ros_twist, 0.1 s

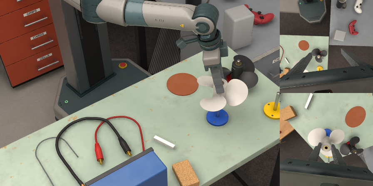R 847 -104 968, 17 14 -97, -64 77 0, 44. L 646 191 1133, 0 0 -100, 0 100 0, 128. Camera 1471 -934 1986, -55 44 -71, 67 74 -6

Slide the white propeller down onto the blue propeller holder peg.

right_twist: {linear: {x: 0.000, y: 0.000, z: -0.020}, angular: {x: 0.00, y: 0.00, z: 0.00}}
right_gripper: {position: 0.034}
left_twist: {linear: {x: 0.000, y: 0.000, z: 0.000}, angular: {x: 0.00, y: 0.00, z: 0.00}}
left_gripper: {position: 0.128}
